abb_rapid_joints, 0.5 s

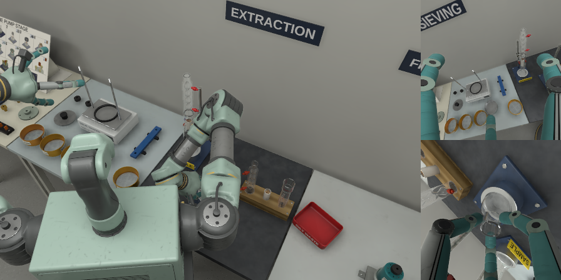R joints 95 12 -138 129 -151 107 -158, 374 -207 115, 30 -51 -81, 42 83 -37, 31, tips 0 -23 147, 21 11 147, -21 12 147. L joints 92 56 -34 132 -124 102 -67, 442 182 596, 73 -52 -45, -49 -85 18, 142, tips 0 82 147, 71 -41 147, -71 -41 147. Torso joints 438. Base. Camera -303 -166 1177, 65 -6 -76, -8 -100 1
T_ROB_R: MoveAbsJ [94.8,12.0,-138.2,129.4,-151.3,106.6,-157.7], vmax, fine, tool0;
T_ROB_R: g_MoveTo 31.1;
T_ROB_R: Set_thumb [0.0,-22.8,147.1];
T_ROB_R: Set_index [20.8,11.3,147.0];
T_ROB_R: Set_middle [-21.0,11.9,147.2];
T_ROB_L: MoveAbsJ [92.1,56.1,-34.3,132.3,-124.5,101.5,-67.0], vmax, fine, tool0;
T_ROB_L: g_MoveTo 142.1;
T_ROB_L: Set_thumb [0.0,82.0,146.6];
T_ROB_L: Set_index [71.1,-41.1,146.5];
T_ROB_L: Set_middle [-71.1,-41.0,146.5];
Set_torso [438.3];
Set_base [0.0,0.0,0.0];

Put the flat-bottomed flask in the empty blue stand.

T_ROB_R: MoveAbsJ [95.4,15.3,-139.6,129.2,-153.0,105.2,-159.7], vmax, fine, tool0;
T_ROB_R: g_MoveTo 34.6;
T_ROB_R: Set_thumb [0.0,-25.0,146.4];
T_ROB_R: Set_index [22.1,12.3,146.5];
T_ROB_R: Set_middle [-22.2,12.5,146.3];
Set_base [-0.1,-0.1,0.0];
